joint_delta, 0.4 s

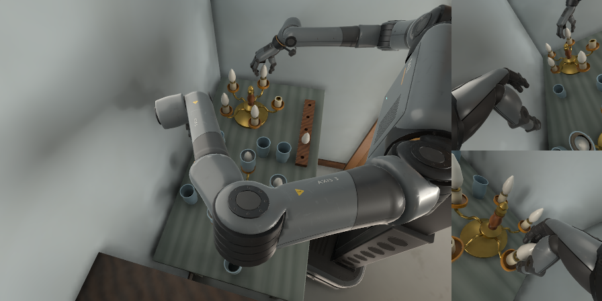R joints 11 53 -19 93 61 -50 -14, 582 -365 179, 0 -1 -100, 89 46 0, 43, tips 16 17 124, 26 76 125, 6 76 124, -13 40 67. L joints 88 68 -94 102 102 -35 -4, 630 136 364, 0 0 -100, -62 78 0, 76, tips 16 0 124, 28 -93 125, 6 -93 125, -13 -40 67. Torso joints 850. Base. Camera 252 499 1018, 30 -42 -86, -89 -46 -8

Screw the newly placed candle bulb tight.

R499497499501488502515492t500506500i499494500m500495500r500500499 L500500500500500500500499t500500500i500500500m500501500r500500500 B500500500
